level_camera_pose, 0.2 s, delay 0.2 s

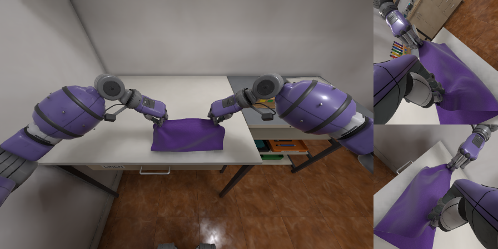R 127 386 354, 0 96 27, -100 0 0, 0, tips 12 43 124, 22 51 126, 1 52 126, -13 47 122. L -115 387 352, 0 96 27, -100 0 1, 0, tips 16 -41 124, 25 -50 126, 6 -49 125, -10 -43 56. Base. Head 0 49. Camera 1328, 0 75 66, 100 0 0
R532597339500596527400500500000t500500500i500500500m500500500r500500500 L471597338500596527400500501000t500500500i500500500m500500500r500500500 B500500500 E500500

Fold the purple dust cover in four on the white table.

R532603351500597522400500500000t510542471i496471483m504484491 L471603350500598522400500500000t506456471i490524486m498521485r500501500
